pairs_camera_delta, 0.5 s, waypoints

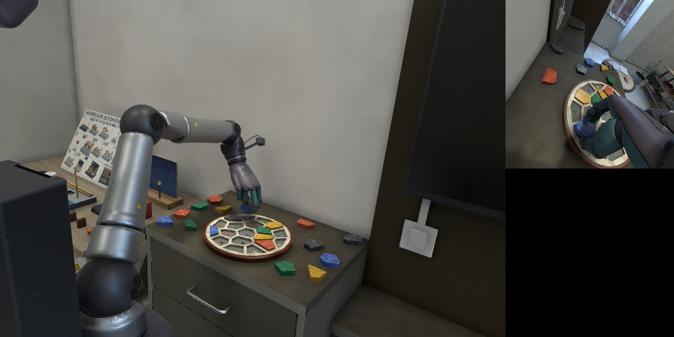R -9 115 1171, -2 91 42, 50 38 -78, 27, tips 15 26 124, 24 66 126, 6 69 125, -11 42 56, -22 42 51. Base. Camera 548, 6 -94 -32

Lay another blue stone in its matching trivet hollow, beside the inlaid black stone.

position x=-6 y=+12 z=+0 rotation rx=-0.4 ry=+6.6 rz=+3.6 grip=-15 thumb thumb_x=+2 thumb_y=+16 thumb_z=-4 index index_x=-1 index_y=-9 index_z=-2 middle middle_x=+0 middle_y=-6 middle_z=-2 ring ring_x=+0 ring_y=+0 ring_z=+0 little little_x=+0 little_y=+0 little_z=+0
